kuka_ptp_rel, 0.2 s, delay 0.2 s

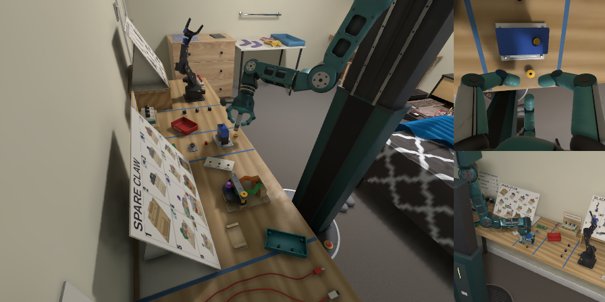R joints 61 5 84 39 -96 66, 308 -263 66, 11 -12 -99, -63 -77 2, 34, tips 0 -26 136, 21 12 136, -22 13 136. Torso joints 835. Base. Camera 724 394 565, -38 -67 -64, -89 46 5

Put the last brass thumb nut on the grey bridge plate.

PTP_REL {A1 0.13, A2 1.52, A3 -3.29, A4 -0.39, A5 0.30, A6 -0.41}
GRIP(34.0)
